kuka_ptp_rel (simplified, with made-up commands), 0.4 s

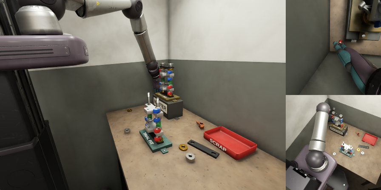R joints -24 83 13 62 124 -11 20, 659 361 114, 62 65 -44, -13 -47 -87, 30, tips 55 104 75, 26 144 97, 5 153 103, -17 142 101, -39 120 88. Torso joints 901. Base. Camera 165 -512 372, 33 89 -30, 93 -36 -6

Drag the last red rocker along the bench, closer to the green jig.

PTP_REL {A1 0.12, A2 -1.66, A3 -0.20, A4 4.70, A5 -2.98, A6 3.99, A7 -2.16}
GRIP(31.2)
SET_middle({middle_x 0.1, middle_y 0.8, middle_z -1.0})
